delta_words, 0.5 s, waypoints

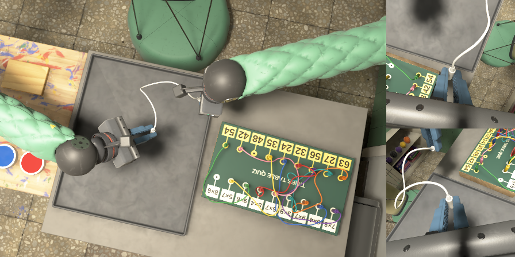R -116 917 107, 67 67 33, 43 1 -90, 11. L 26 919 193, -18 98 2, 12 0 99, 11. Base. Camera 1137, 0 99 13, 100 0 0

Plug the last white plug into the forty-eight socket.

R right 118 down 5 near 82 tipaway 2 cw 9 tipright 4 close 11 L right 110 near 85 tipnear 2 ccw 21 tipleft 25 close 11 B500500500
